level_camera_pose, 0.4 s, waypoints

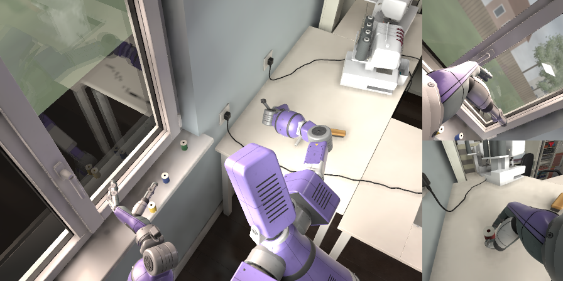R 264 1522 1292, -21 78 59, 94 0 33, 13, tips 15 26 124, 15 63 125, 7 43 72, -10 40 63. L -256 935 534, 8 -2 100, 100 -4 -8, 96, tips 15 12 123, 21 -106 124, 4 -106 125, -13 -107 122. Camera 1557, -4 81 59, 100 4 0
R566881573479578559594500533013t500500500i500500500m500500500r500500500 L436734384508498600600496492096t500500500i500500500m500500500r500500500

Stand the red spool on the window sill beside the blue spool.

R560868567477578559593500537000t501512497i502489497m500500495r500500495
